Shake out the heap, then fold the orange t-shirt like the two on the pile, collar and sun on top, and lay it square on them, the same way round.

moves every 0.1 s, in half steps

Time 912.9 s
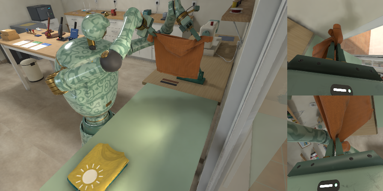C536 R517573505558558558457582461006e464571412 L574573469556566450469461413007e529588546

R498532496495498504500 L500534496499500503500
R498566494490498506500 L500566494498500505500
R499576492489498509500 L499578492499500507500
R495570489489496509500 L496572491499502509500
R490564485489496511500 L492564486499502509500
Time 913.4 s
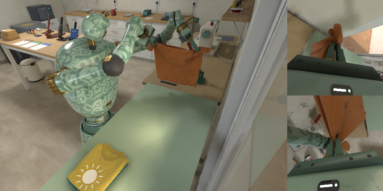C536 R517587503553565554454576455006e465576410 L573587468553568450470459414007e529596549

R485558480487498512500 L490558480499502507500
R479552470487498512500 L480552467499502507500
R471546456487500512500 L473546455499502507500
R464542443489500511500 L466542443500504506500
R463542440490500513500 L464542437499504507500
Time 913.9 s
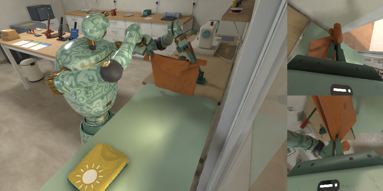C536 R511600494546575547447566447006e464579402 L568600459547572449471458414007e530601546

R465544441488500513500 L465542441499502507500
R467544444487498512500 L469544444499502507500
R466544449487498512500 L470544447500504506500
R468546448487500512500 L468546448500504506500
R469546450489500511500 L469544450500502506500
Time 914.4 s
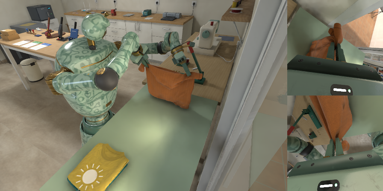C536 R502613478538584539440554441006e461581391 L558613443541575448472456415007e532605537

R469548450489500511500 L472544451500502506500
R468546448489500511500 L472544451500502504500
R469546450490500513500 L472544451498504505500
R467546451488500513500 L470542452499504507500
R467546451487500512500 L472542451500502506500
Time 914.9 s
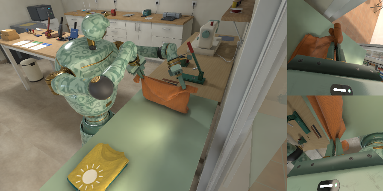C536 R494625465529591530435542437006e457585381 L551625430535577447472455415007e532611527

R468546448487500512490 L472542451500502504500
R468544448487500512500 L470544452500504504500
R469544450487500512500 L472542451502504504500
R469546450486500512500 L472542451502502504500
R468546448486500512500 L472542451500502504500
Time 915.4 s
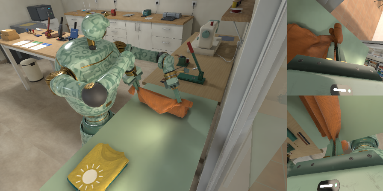C536 R486637451520596520431528433005e452588373 L543637416530580447472455415007e530616515

R469544450486500514500 L472542451500504506500
R469542450486500514500 L470540452500504506500
R466540449486500512500 L469538450500504504500
R466538447486500512500 L469536450500502504500
R467536446486500512500 L468534448502502504500
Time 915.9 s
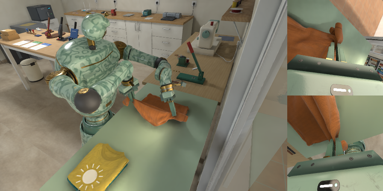C536 R478648437509599508429512431005e446589367 L534648403524582448472454416007e526621503

R467532444484500513500 L469530446502502504500
R466530443482500514500 L467528446502502504500
R464528443480500515500 L467526446502502504500
R464528443480500515500 L467526444502502504500
R465524441480500515500 L467524444502502504500
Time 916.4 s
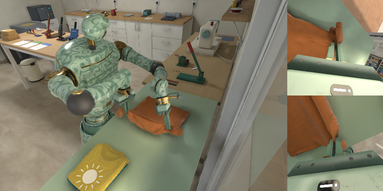C536 R469656422497600492429492431005e441588363 L526656388520584450473455415007e519623488

R467520444482500514500 L467520446502502504500
R478512466489500509500 L478512468
R490504487 L492502490
hold
hold
